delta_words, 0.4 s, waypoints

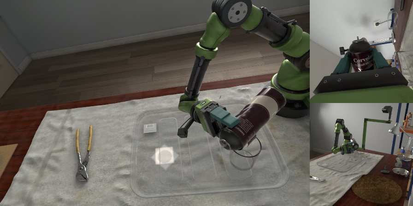R 122 425 296, 45 -31 -84, 25 94 -21, 64. Camera 615, -13 69 71, 98 18 0

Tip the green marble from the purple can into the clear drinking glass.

R right 4 down 6 away 3 tipnear 3 tipleft 3 close 10
